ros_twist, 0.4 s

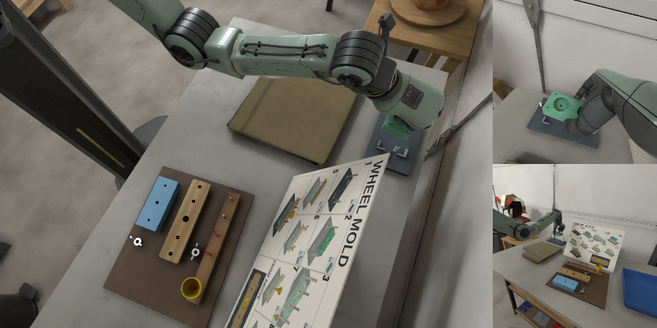R 575 -617 121, 35 19 -91, 45 -89 -1, 31, tips 19 22 149, 19 90 150, 8 53 76, -14 51 68. Base. Camera 120 -783 714, 13 39 -91, 85 -52 -10

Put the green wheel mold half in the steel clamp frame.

twist: {linear: {x: 0.026, y: -0.012, z: -0.123}, angular: {x: 0.00, y: -0.01, z: 0.23}}
gripper: {position: 0.016}
thumb: {thumb_x: 0.000, thumb_y: 0.000, thumb_z: 0.000}
index: {index_x: 0.000, index_y: 0.000, index_z: 0.000}
middle: {middle_x: 0.000, middle_y: 0.000, middle_z: 0.000}
ring: {ring_x: 0.000, ring_y: 0.000, ring_z: 0.000}
cmd_vel: {linear: {x: 0.000, y: 0.000}, angular: {z: 0.000}}
